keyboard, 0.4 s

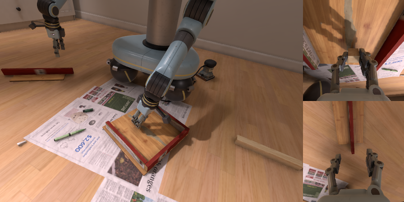R -509 367 823, -15 98 13, -22 -16 96, 70. L -1 477 422, -22 97 13, -65 -5 -76, 32. Camera 526, 7 64 77, 99 -11 0

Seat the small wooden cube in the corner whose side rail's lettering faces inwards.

L> d18 r19 s6 i3 q26 l7 x9
